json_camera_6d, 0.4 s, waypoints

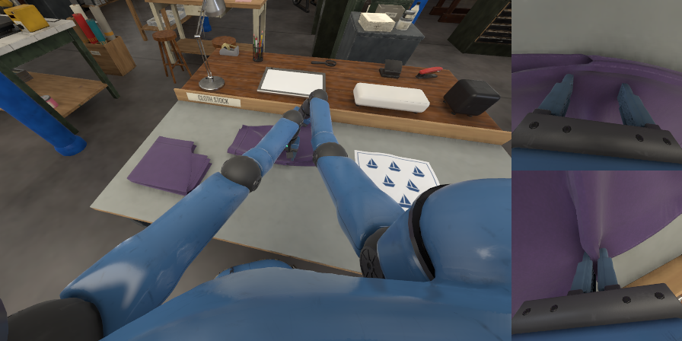R 184 -228 914, -36 33 87, -89 -39 -21, 10. L 136 -70 810, 2 49 87, -98 -18 12, 69. Base. Head -11 55. Camera 1461, 0 -57 -82
{"right": {"position": [0.184, -0.228, 0.914], "rotation": [-0.273, 0.857, -0.438, -0.894, -0.394, -0.214], "gripper": 0.010}, "left": {"position": [0.136, -0.070, 0.810], "rotation": [-0.216, 0.851, -0.478, -0.976, -0.178, 0.124], "gripper": 0.069}, "base": [0.000, 0.000, 0.000], "head": [-0.197, 0.962]}

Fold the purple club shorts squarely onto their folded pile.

{"right": {"position": [0.184, -0.227, 0.917], "rotation": [-0.273, 0.856, -0.440, -0.894, -0.395, -0.214], "gripper": 0.006}, "left": {"position": [0.135, -0.066, 0.814], "rotation": [-0.217, 0.846, -0.487, -0.976, -0.182, 0.118], "gripper": 0.062}, "base": [0.000, 0.000, 0.000], "head": [-0.197, 0.962]}
